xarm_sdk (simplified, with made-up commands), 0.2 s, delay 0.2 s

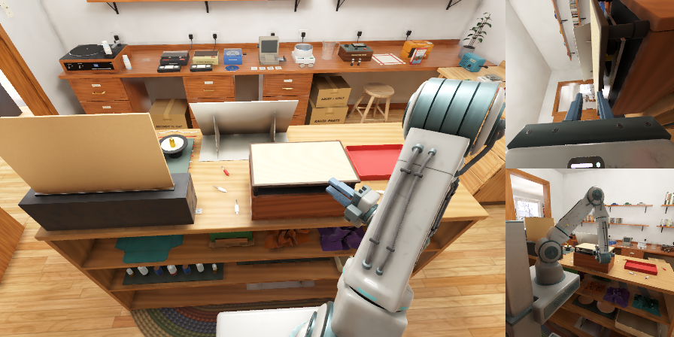R 448 -108 204, 82 58 -1, -1 -1 -100, 26. Base. Head -3 45. Camera -5 146 736, 71 -4 -70, -5 -100 0
arm.set_servo_cartesian([447.7, -108.0, 204.5, -90.7, -0.1, -54.6])
arm.set_gripper_position(202)
base.move(0.0, 0.0, 0.0)
head.move(-2.9, 45.0)

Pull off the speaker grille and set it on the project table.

arm.set_servo_cartesian([442.8, -129.9, 177.5, -91.0, 0.1, -59.2])
